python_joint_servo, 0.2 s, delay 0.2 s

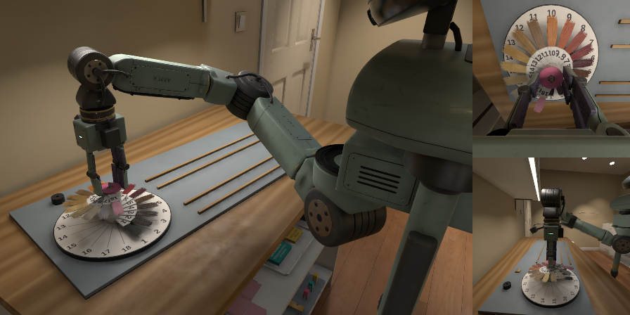R joints 33 108 -74 96 -69 104 77, 688 151 118, -1 0 -100, -16 -99 0, 40. Torso joints 575. Base. Camera 120 564 518, 46 -76 -45, -85 -53 3
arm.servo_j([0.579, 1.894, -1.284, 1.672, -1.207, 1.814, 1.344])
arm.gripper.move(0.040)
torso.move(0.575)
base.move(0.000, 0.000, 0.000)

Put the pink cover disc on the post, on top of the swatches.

arm.gripper.move(0.051)
